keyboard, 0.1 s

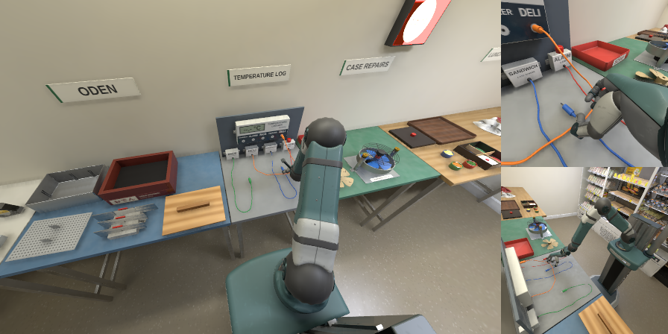R 221 754 671, -40 81 44, 78 5 62, 17, tips 17 24 106, 17 70 107, 6 43 74. Base. Camera 794, 0 74 68, 100 0 0

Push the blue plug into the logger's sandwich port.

> a4 f3 w6 q1
